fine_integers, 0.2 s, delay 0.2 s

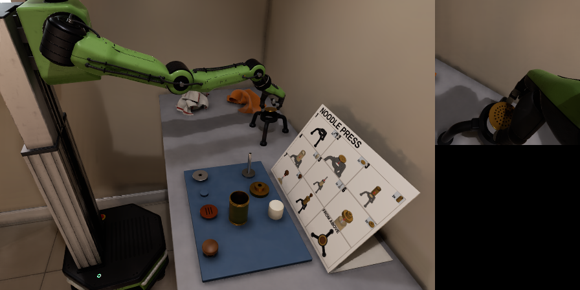R 770 -94 130, 2 14 -99, 100 -7 1, 34, tips 15 12 124, 15 79 126, 6 44 71, -10 40 63. Base. Camera 238 -1053 701, 24 78 -58, 96 -29 0
76985,-9359,13013,-22288,-20813,-1607,3432,1487,1203,12443,1503,7911,12564,623,4359,7050,-1012,4031,6312,0,0,0

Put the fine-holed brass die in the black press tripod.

76953,-9320,11726,-22254,-20834,-1646,1942,1508,1460,12431,1519,7631,12552,620,4353,7096,-1010,4025,6385,-4,0,-1
